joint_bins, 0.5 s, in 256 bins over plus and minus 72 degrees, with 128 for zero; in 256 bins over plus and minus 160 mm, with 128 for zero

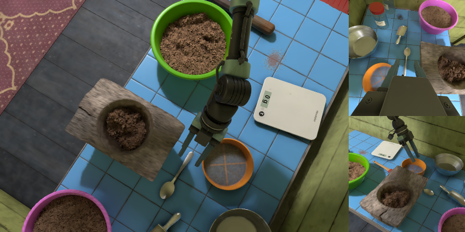R joints 100 -41 -90 79 -61 -48 31, 548 129 202, 54 -27 -79, -43 -90 2, 40. Torso joints 551. Camera 606 97 971, -21 -3 -98, -11 99 -1

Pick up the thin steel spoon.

137 128 122 113 113 137 148 127 128
